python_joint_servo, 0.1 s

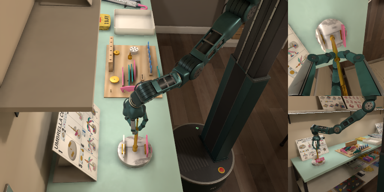R joints -24 51 51 -28 -94 -100, 604 212 190, -6 20 -98, -52 83 20, 9, tips 0 -11 151, 12 7 151, -12 7 152. Torso joints 788. Base. Camera 881 903 1183, -27 -63 -72, -94 32 7
arm.servo_j([-0.421, 0.886, 0.882, -0.487, -1.642, -1.752])
arm.gripper.move(0.009)
arm.move_thumb(0.000, -0.011, 0.151)
arm.move_index(0.012, 0.007, 0.151)
arm.move_middle(-0.012, 0.007, 0.152)
torso.move(0.788)
base.move(0.000, 0.000, 0.000)

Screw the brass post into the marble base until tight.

arm.servo_j([-0.421, 0.891, 0.881, -0.489, -1.647, -1.748])
arm.gripper.move(0.000)
arm.move_thumb(0.000, -0.005, 0.148)
arm.move_index(0.002, 0.001, 0.146)
arm.move_middle(-0.002, 0.002, 0.147)
